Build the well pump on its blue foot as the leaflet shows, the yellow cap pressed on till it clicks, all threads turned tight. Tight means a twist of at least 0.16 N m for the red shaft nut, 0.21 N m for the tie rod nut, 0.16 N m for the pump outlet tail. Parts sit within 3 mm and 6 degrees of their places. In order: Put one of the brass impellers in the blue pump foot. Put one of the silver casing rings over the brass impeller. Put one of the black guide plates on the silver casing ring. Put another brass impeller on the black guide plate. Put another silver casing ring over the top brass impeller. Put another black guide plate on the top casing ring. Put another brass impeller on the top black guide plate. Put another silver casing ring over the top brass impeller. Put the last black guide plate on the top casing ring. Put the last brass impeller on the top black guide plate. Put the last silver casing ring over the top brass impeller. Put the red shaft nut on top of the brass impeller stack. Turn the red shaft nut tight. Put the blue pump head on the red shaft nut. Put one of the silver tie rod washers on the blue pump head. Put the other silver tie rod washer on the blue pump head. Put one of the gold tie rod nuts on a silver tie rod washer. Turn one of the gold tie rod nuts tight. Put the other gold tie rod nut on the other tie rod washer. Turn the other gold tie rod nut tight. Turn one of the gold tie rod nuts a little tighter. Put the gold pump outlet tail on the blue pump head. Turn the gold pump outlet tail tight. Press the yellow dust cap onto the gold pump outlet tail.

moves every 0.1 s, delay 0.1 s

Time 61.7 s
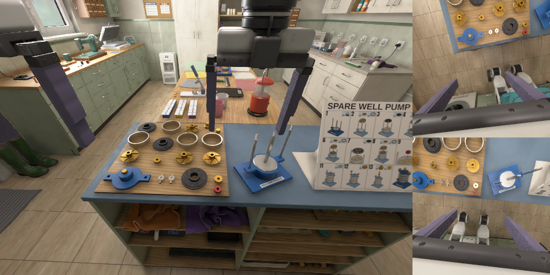C538 R521549319500600500600500490128e582493275 L436541302500600500600500490128e386486248 E505538

hold
R500497500 L500497500
R500491500e500491500 L500491500e500491500
R500483500e500482500 L500483500e500482500
R500477500e500478500 L500477500e500478500
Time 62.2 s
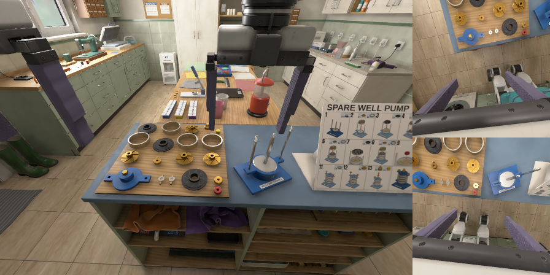C538 R521548319500600500600500490128e581494275 L436541302500600500600500490128e386487248 E505538

R500475500e499478500 L500475500e501478500
R500476500e499478500 L500476500e501478500
R500479500e500479500 L500479500e500479500
R500480500e500480500 L500480500e500479500
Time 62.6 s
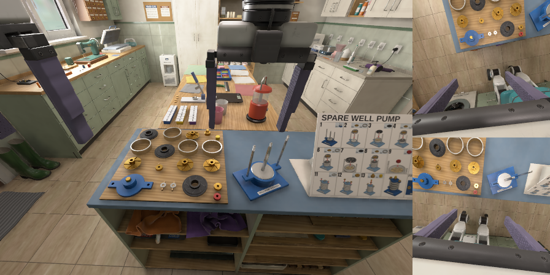C538 R521547319500600500600500490128e581493275 L436540302500600500600500490128e386487248 E505538

R500484500e501481500 L500484500e499481500
R500492500e502486501 L500491500e498487500
hold
hold
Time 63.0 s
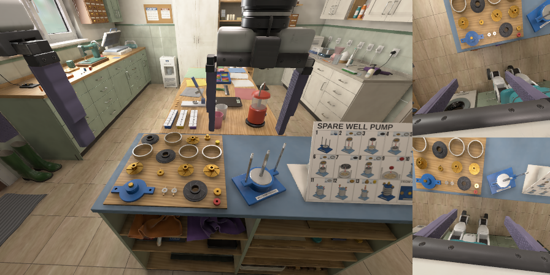C538 R521549319500600500600500490128e581493276 L436542302500600500600500490128e386487248 E505538

L500500500
hold
hold
R500499500
L498500501500499500500
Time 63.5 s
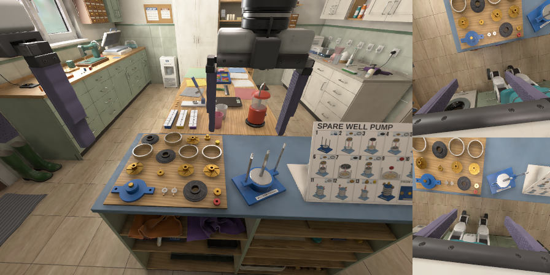C538 R521549319500600500600500490128e582493276 L436541302500600500600500490128e386486248 E505538

L495500501501498500500
L492500501501498499500e496502494
L489499502501497498500e495502491
L486499502502496498500e494504490
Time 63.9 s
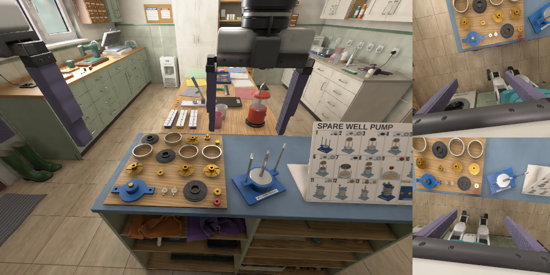C538 R521549319500600500600500490128e582493275 L434542303501600501600499492128e385487246 E505538

L483501502502495499500e492506488
L481501502502495498500e492507487
L479502502502494497500e491508485
L476503502502494497500e490509484
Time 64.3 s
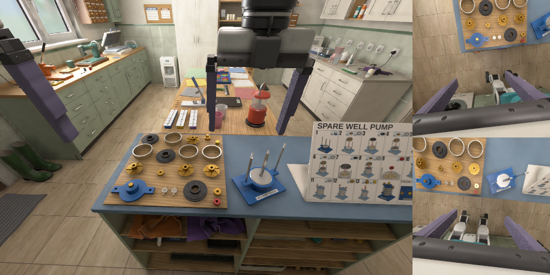C538 R521549319500600500600500490128e582493275 L427541304504600504600496499128e381489241 E505538

L475504501503494497500e489511484
L475506500503493496500e488514483
L475509500502493495500e488516484
L475512500502494495500e488518485
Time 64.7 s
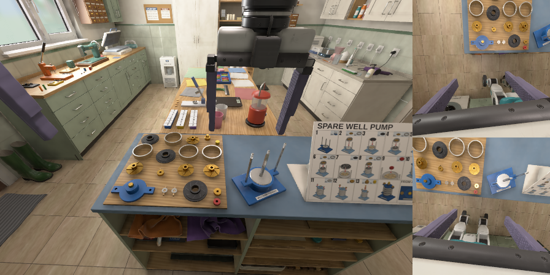C538 R521548319500600500600500490128e582493275 L416543304509599508599490509128e376495234 E505538

L476514500502494495500e488520486
L478517499501495494500e488522487
L481520500501496493500e488524489
L484522501501497493500
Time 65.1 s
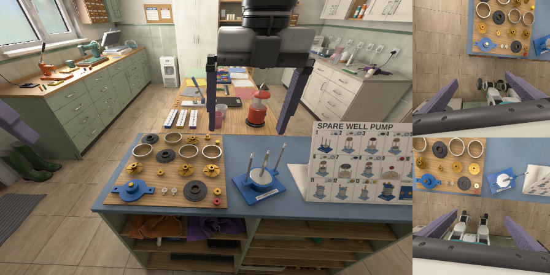C538 R521548319500600500600500490128e582493275 L406550304518598512596480517128e370504228 E505538

L488525501500498493500
L492527502500499494500e491526498
L496528504500500494500e491529501
L501529505500502494500e492529505
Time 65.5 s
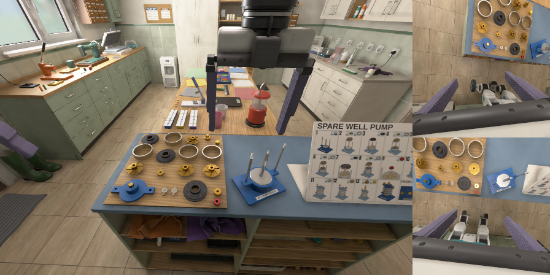C538 R521549319500600500600500490128e582493275 L400561305529595514593469520128e365516225 E505538

L506530507499503494500e493528509
L511529508499505495500e495525512
L514528509500506496500e496525515
L517527509500507497500e497523517
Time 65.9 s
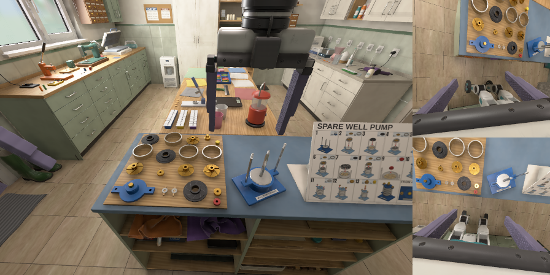C538 R521548319500600500599500490128e582493275 L403573308538592511590460516128e363528229 E505538

L520525510500508498500e498518521
L520524510500509499500e499514522
L521521510500510501500e502511523
L521519509500510502500e503509524
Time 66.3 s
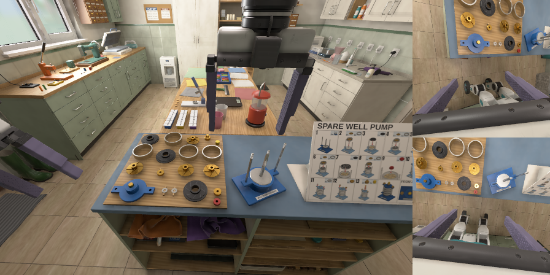C538 R521549319500600500600500490128e582493275 L411585312543590506590457504128e362537237 E505538

L520518509501510503500e503507524
Re501499499 L517516509501510504500e504501522
L515514507501510505500e505497522
Re500499499 L513512509502511506500e506492523
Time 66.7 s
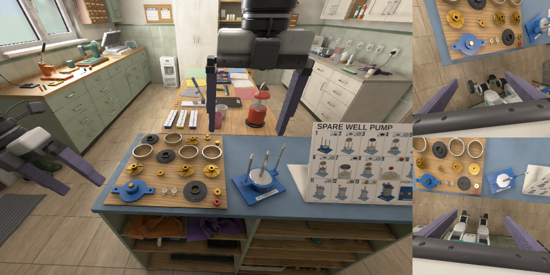C538 R521549319500600500599500490128e582493275 L419593316540592500591460491128e364540247 E505538

L510511507501510507500e507491520
L505509506501509508500e507490517
L502508506502508508500e506489515
L500505507502507508500e506487513
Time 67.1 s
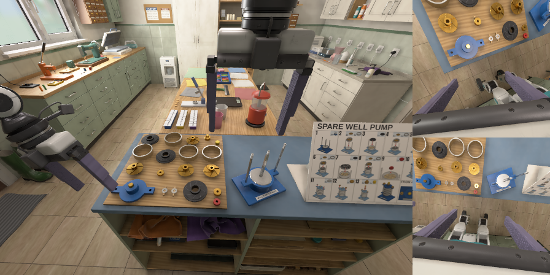C538 R521549319500600500600500490128e581492275 L424598319529596496592471475128e366536257 E505538

L498504505501506508500e506486512
L495503505502506508500e506487510
L493503505502505508500e506487509
L492501505502504507500e505486506
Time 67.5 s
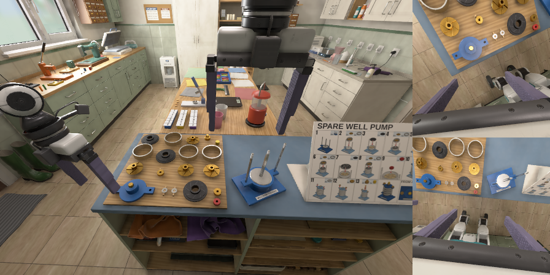C538 R521548319500600500600500490128e581492275 L423599322517598497592483465128e369530262 E505538

L492500505501504507500e505487506
L492500504501503506500e504490504
L492499503501502506500e503490502
L492499502501502505500e503492502
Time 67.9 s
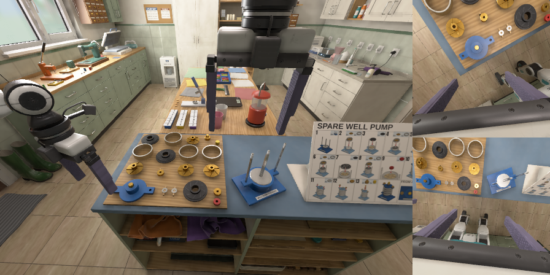C538 R521549319500600500600500490128e581492275 L420600324507600498591493460128e371525264 E505538

L494499502501502504500e502493501
L495499502e502495501
L497499501500501502500
L499500500500500501500
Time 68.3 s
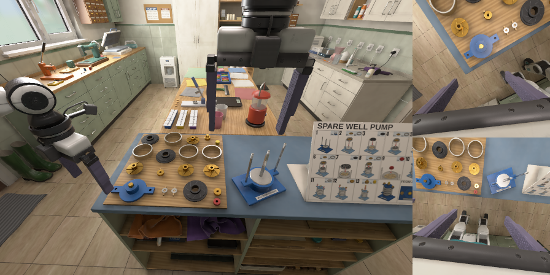C538 R521548319500600500600500490128e581492275 L417599325501600500590499457128e372522265 E505538

L500500500
hold
hold
B500500497
B500500488
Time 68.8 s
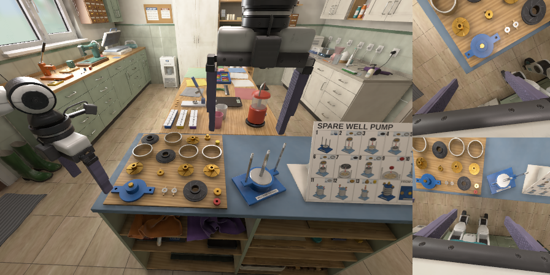C538 R521548319500600500600500490128e581492275 L416599325500600500590500457128e372522265 E505538

B500500475
L501500501 B500500461
R502500500 B500500450
B500500441
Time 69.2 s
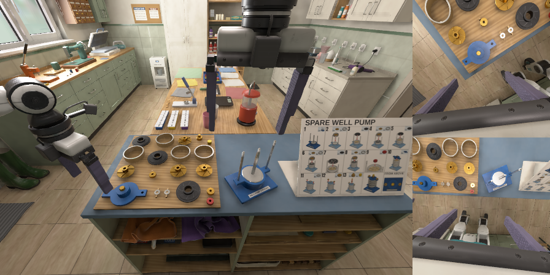C538 R521548319500600500600500490128e582492275 L416599325500600500590500457128e373522265 E505538

L501500500 B500500433
B500500428
B500500426
L501500500 B500500427
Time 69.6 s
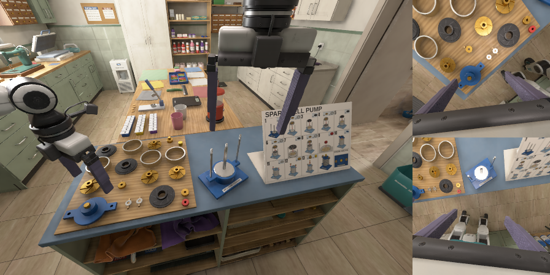C538 R522548319500600500600500490128e582492275 L417599325500600500590500457128e373521265 E505538

B500500430
B500500435
B500500442
B500500452
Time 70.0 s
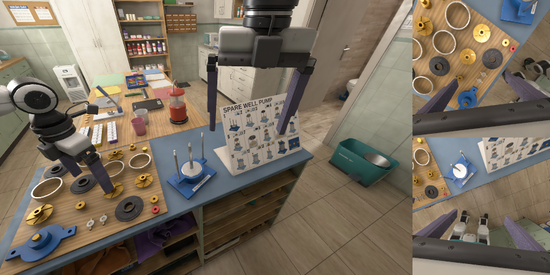C538 R522548319500600500600500490128e582492275 L417599325500600500590500457128e373521266 E505538

L499500500 B500500463
R499500500 B500500476
L498500499 B500500489
R498500500 B506500498
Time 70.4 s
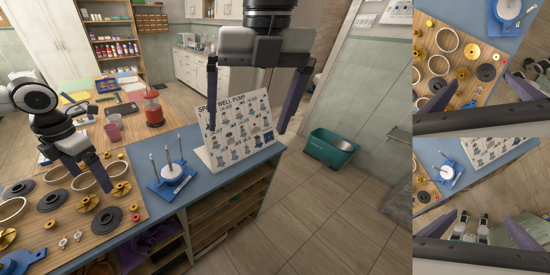C538 R522548319500600500600500490128e582492275 L417599325500600500590500457128e373521266 E505538

B518500501
R500501502 B533500501
B545500500
B554500500
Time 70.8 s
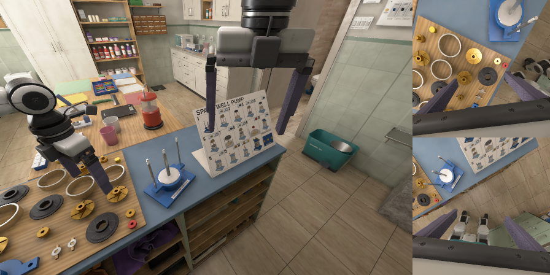C537 R521548319500600500600500490128e582492276 L416599325500600500590500457128e373522266 E505538

B558500500
B558500500
L500500500 B554500500
B546500500
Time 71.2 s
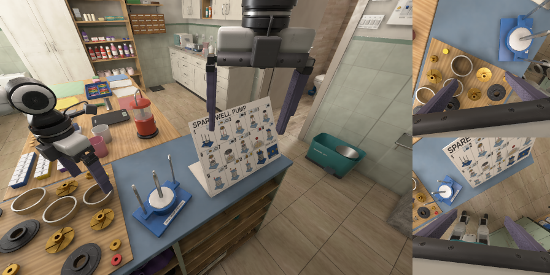C538 R521548319500600500600500490128e581492275 L416599325500600500590500457128e372522265 E505538

B534500500
B520500500
B507500502
B500500511
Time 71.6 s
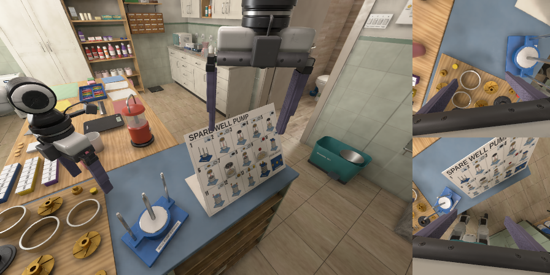C538 R521549319500600499600500490128e581492274 L416599325500600499590500457128e372521264 E505538

B498500525
L499500500 B499500540
R498500501 L498501500 B500500553
B501500562
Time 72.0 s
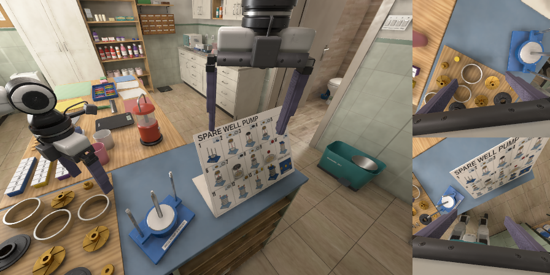C538 R521548319500600500600500490128e581492275 L416599325500600500590500457128e372522265 E505538

L499500499 B501500568
B501500569
B500500566
B500500559
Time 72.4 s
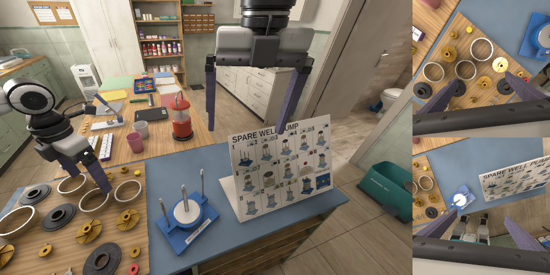C538 R521548319500600500600500490128e581492275 L416599325500600500590500457128e372522265 E505538

B500500549
B500500536
L501500501 B500500521
R501500500
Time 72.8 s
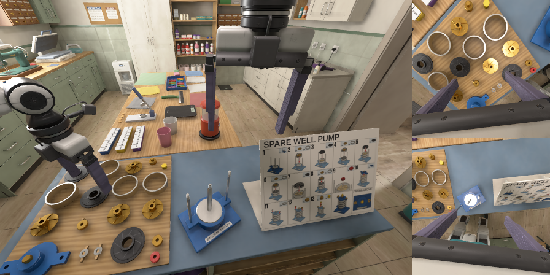C538 R521548319500600500600500490128e581492275 L416599325500600500590500457128e372522265 E505538

R502500500 L502500501
hold
hold
hold
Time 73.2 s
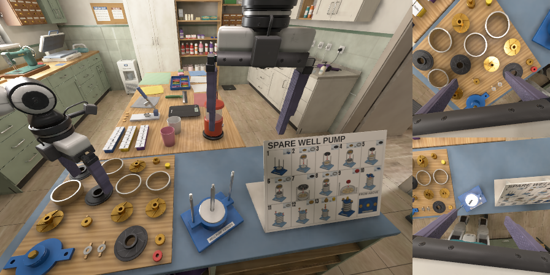C538 R521548319500600500600500490128e581492275 L416599325500600500590500457128e372522265 E505538

hold
hold
E501501
E514513
E538535
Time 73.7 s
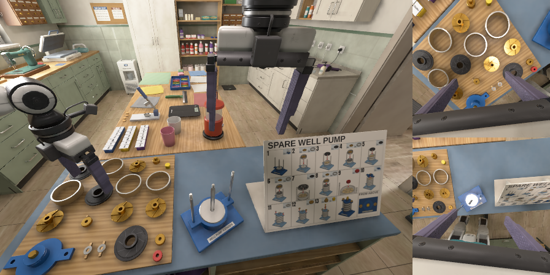C538 R521548319500600500599500490128e581492275 L416599325500600500590500457128e372522265 E505538

E561557
E569564
E553550
hold
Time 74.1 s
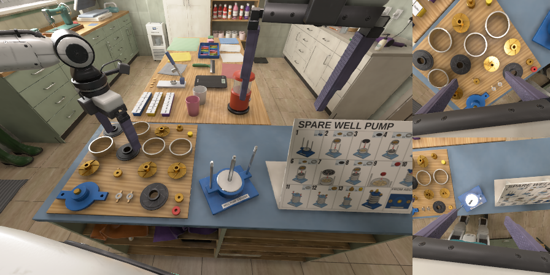C549 R540544315500600500595500470128e589488259 L438595343500600500580500440128e383518293 E517549

hold
hold
hold
hold
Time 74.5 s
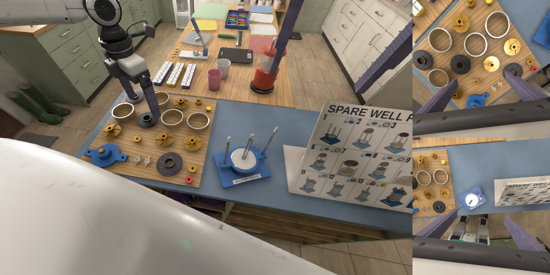C554 R548543311500600500592500460128e592487251 L450593350500600500573500432128e390516306 E523554

hold
R506500496500501500500 L506503499500501500460
R513500491500503500500 L513507497500503500460e505506507
R525500483500505500500 L525513494500506500460e512510514
R535500476500506500500 L535519491500509500500e520506519
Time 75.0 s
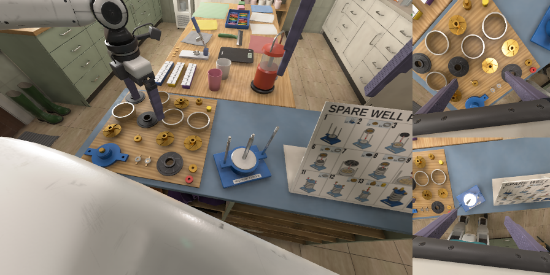C554 R552543308500600500590500457128e594487249 L454596349500600500571500429128e391517308 E523554

R542500471500508500500 L543523490501511500460e528500522
R545500468500509500500 L546525489501512500460e535499524
R545500467499509500500 L547525488500512499460e537501523
R545500467499509500500 L546525489500512499475e539503521
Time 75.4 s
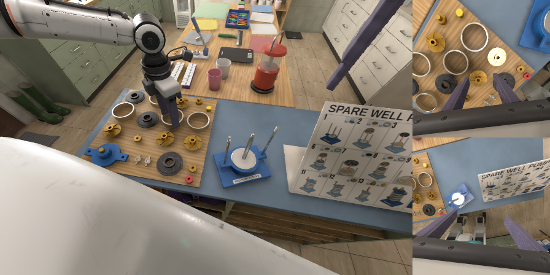C554 R570543295500600501584501446128e608488234 L473606344499600500558501418054e404518317 E523554

R545500468499509500500 L543524490500511499500e539505518
R546500468499509500500 L539521490500509499500
R546499468499509499500 L528514493500507499500
R545500468499509499500e515517463 L517509496500504499500
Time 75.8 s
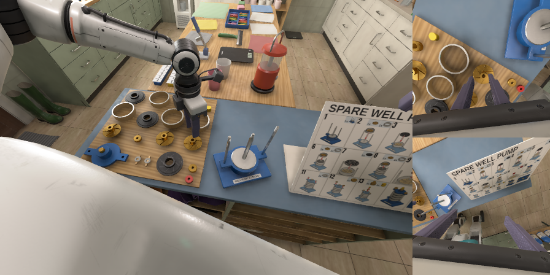C554 R590542281499600500576501435128e619495216 L491616339500600500544500410039e421520325 E523554

R545500468500509499500e512518464 L507504499500502499500
R544500468500508499500e510520467 L502501500
R542500470499508500500
R538499473499508500500
